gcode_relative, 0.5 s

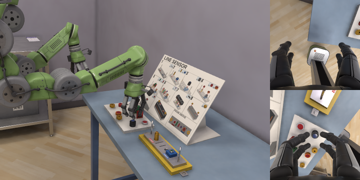R 574 -66 76, 0 0 -100, -82 -58 0, 27, tips 19 -22 146, 18 22 146, -18 22 146, -18 -21 146. L 406 338 106, 19 -10 -98, 28 -95 15, 126, tips 18 74 147, 18 -74 147, -18 -74 147, -18 74 147. Base. Camera 231 -1022 598, 31 87 -38, 95 -31 6

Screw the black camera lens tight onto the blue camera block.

T1 G91 G1 X0.6 Y-1.7 Z-35.6 A0.0 B0.0 C0.0 S27.8
